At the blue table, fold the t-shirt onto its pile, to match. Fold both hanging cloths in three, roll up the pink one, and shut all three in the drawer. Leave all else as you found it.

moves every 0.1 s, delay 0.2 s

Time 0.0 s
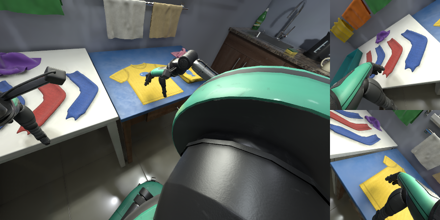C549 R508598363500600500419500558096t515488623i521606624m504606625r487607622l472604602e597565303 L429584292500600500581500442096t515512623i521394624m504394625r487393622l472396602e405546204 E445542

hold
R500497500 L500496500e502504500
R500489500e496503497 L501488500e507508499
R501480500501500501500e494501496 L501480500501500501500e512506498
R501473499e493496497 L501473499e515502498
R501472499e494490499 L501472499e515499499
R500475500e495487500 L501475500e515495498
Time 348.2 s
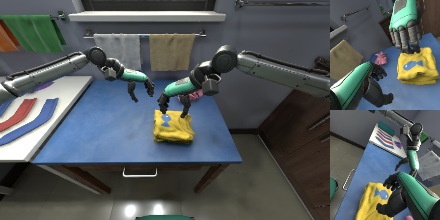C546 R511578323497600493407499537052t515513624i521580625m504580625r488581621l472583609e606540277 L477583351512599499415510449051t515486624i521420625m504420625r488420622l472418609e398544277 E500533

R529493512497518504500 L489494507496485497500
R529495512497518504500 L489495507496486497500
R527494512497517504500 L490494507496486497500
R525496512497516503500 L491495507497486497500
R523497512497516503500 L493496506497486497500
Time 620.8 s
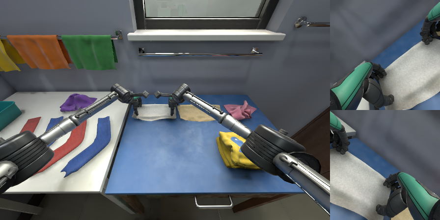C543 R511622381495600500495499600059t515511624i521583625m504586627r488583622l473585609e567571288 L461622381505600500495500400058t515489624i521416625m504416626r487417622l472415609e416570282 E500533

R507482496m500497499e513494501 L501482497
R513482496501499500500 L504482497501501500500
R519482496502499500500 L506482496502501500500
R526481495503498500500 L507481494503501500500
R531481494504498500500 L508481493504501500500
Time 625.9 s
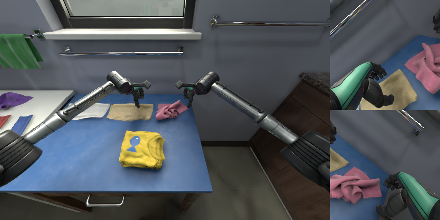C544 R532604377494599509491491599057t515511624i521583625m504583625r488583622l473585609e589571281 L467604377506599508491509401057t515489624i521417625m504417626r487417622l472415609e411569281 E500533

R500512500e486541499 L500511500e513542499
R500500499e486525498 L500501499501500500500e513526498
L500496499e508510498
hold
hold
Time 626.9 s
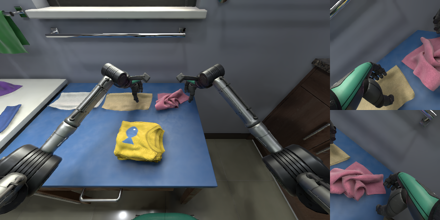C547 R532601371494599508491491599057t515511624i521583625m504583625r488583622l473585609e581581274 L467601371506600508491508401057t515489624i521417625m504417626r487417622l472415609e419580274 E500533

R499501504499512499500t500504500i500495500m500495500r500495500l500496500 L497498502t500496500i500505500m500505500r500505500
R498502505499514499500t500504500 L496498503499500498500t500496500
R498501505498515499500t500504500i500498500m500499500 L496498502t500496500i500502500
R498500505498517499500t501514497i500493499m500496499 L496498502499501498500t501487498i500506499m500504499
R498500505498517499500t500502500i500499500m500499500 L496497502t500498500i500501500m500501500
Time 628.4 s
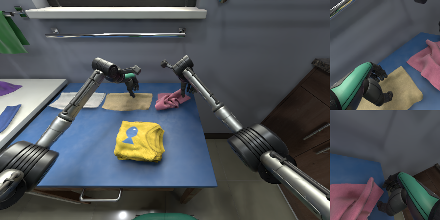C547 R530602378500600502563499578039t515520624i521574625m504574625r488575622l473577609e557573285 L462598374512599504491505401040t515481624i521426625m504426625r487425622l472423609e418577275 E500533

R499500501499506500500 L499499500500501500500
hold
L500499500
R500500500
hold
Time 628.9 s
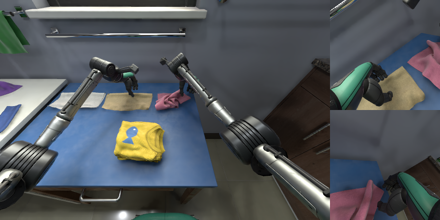C547 R530602380500600500573500569039t515520624i521574625m504574625r488575622l473577609e552568288 L461597375514599504490506401040t515481624i521426625m504426625r487425622l472423609e417577275 E500533

hold
R500504499500501500500
R499509499501503500500
R499513499501503499500
R499512500500503499500
R499510500500502500500
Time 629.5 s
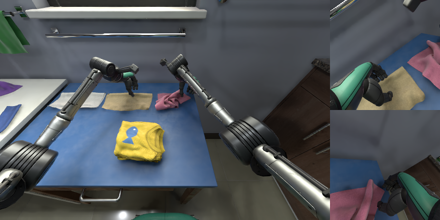C547 R530604380500600501574499567039t515520624i521574625m504574625r488575622l473577609e552569287 L461597375514599504490506401040t515481624i521426625m504426625r487425622l472423609e417577275 E500533

R499508500
R500509499
R500508500
R500507500
R500506500
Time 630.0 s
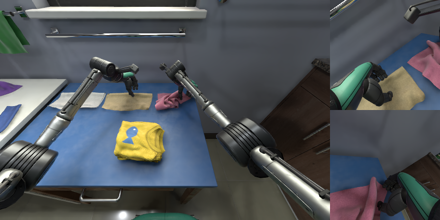C547 R530609380501600501576499565039t515520624i521574625m504574625r488575622l473577609e550570287 L461597375514599504490506401040t515481624i521426625m504426625r487425622l472423609e417577275 E500533

R500506499
R500507499
Rt500500501i500501501
hold
hold
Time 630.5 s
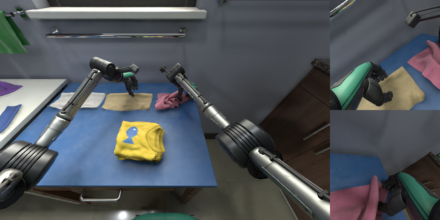C547 R530611380501600502576498565039t515520624i521574625m504574625r488575622l473577609e550570287 L461597375514599504490506401040t515481624i521426625m504426625r487425622l472423609e417577276 E500533

Rm499500500
hold
Rt500505500i500494500m500495500r500495500l500495500
hold
Rt500505500i500493500r500495500l500495500
Rt500506499i500493499m500495500r500495500l500495500
Ri500493499r500495500l500495500
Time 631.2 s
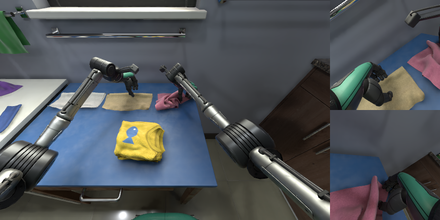C547 R530611380501600502576498565034t515521625i521570626m504570625r488570622l473572609e550570287 L461597375514599504490506401040t515481624i521426625m504426625r487425622l472423609e417577276 E500533

Rt501506500i500494500m500496501r500494500l500495500
Ri500495500m500496500r500494500l500495500
Rt501505500i500495500m500495500r500494500l500495500
Rt500507500i500494500m500495500r500494500l500495500
Ri500495500m500496501r500494500l500495500
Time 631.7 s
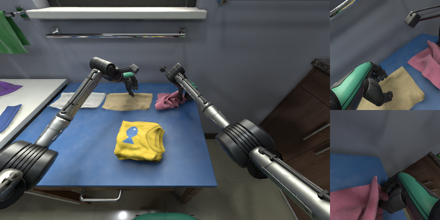C547 R530611380501600502576498565023t515525625i521562626m504565625r488563622l472565609e550570287 L461597375514599504490506401040t515481624i521426625m504426625r487425622l472423609e417577276 E500533

Rt501507499i500494499m500496500r500494500l500495500
Rt501508499i500493499m500495500r500494500l500495500
Rt501508500m500495500r500494500l500495500
Rt500502500i500495500m500495500r500494500l500495500
Ri500495500m500495500l500495500
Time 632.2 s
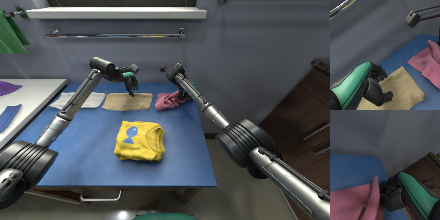C547 R529611380501600501576499565008t515531625i521553625m504556625r488552622l472556609e550570287 L461597375514599504490506401040t515481624i521426625m504426625r487425622l472423609e417577276 E500533

Ri500494499m500494500l500495500
Rm500494500
Rt500504499i500498499m500497499
Rt502519495i499492497m500497498
Rt503532488i498484493m501493496
Rt505541480i497479489m501490494
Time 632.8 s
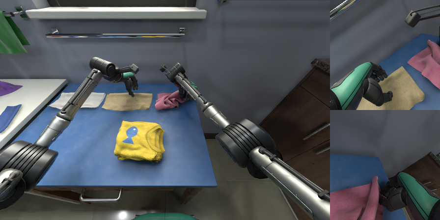C547 R530611380501600502576498565005t515530625i521549625m504550626r488547622l472549609e550570287 L461597375514599504490506401040t515481624i521426625m504426625r487425622l472423609e417577276 E500533

Rt505540480i497479489m501489494
Rt505540480
hold
hold
Rm503489495
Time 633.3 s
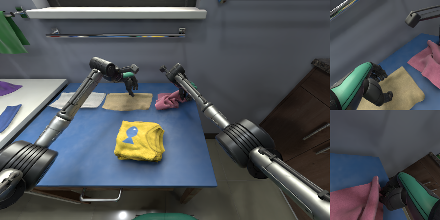C547 R530611380501600502576498565001t515534624i522549625m503550625r488547622l472549609e550570287 L461597375514599504490506401040t515481624i521426625m504426625r487425622l472423609e417577276 E500533

hold
hold
Ri496478489
hold
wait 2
Rt504540480
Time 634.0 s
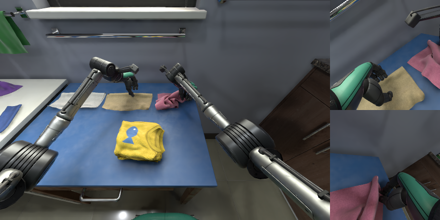C547 R530611380501600502576498565000t516534625i522548625m507551626r488547622l472549609e550570287 L461597375514599504490506401040t515481624i521426625m504426625r487425622l472423609e417577276 E500533

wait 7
R502502500499499500500 L506501503499500501500
R503496500499497500500 L513502504499500502500
R505491501499495500500 L518502505499500503500
R506488501500494500500m497488493 L518502504
R507488500500494500500 L517501503500499502500
R506491500500493501500 L516502503500499502500
R507494501500493501500m501488494 L517502504500500503500
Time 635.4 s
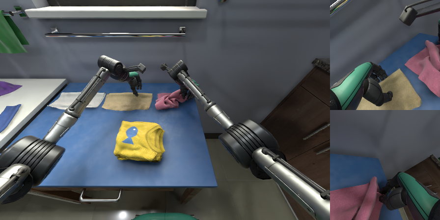C547 R531608380501600501572499569000t516534625i522549625m506551626r488547622l472549609e552571286 L467598376511599503490504401040t515481624i521426625m504426625r487425622l472423609e422576278 E500533

R507496501500492500500t505539480 L517503504
R508497501500492500500 L517501503499500502500
R508497501500491500500e516502497 L516502503499499502500
R510497501500490501500 L517502503500499502500
R510498501500490501500 L516502503500499502500
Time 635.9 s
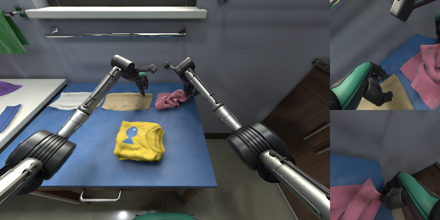C547 R534605380500600500562499578000t516535624i522549625m508549626r488547622l472549609e558573285 L475599378507600502490503401040t515481624i521426625m504426625r487425622l472423609e428575282 E500533

R511499501501489501500 L516502503
R511498501501489501500 L516502503500499502500
R512498501501488501500 L516502503500499502500
R513498501500488501500 L517501503500499502500
R514498501500487501500 L516502503
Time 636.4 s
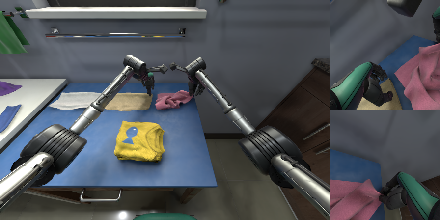C547 R540604381499600501547499588000t517535624i522549625m508549626r488547622l472549609e566575283 L483600380504600501492502400040t515481624i521426625m504426625r487425622l472423609e435573284 E500533

R514498501501486502500 L517502503500499501500
R515499501501486502500m497489494 L516502503500499501500
R516499501501486502500 L516502503499498502500
R516499501500485502500 L516502503
R515500501500485502500 L516501502500499501500
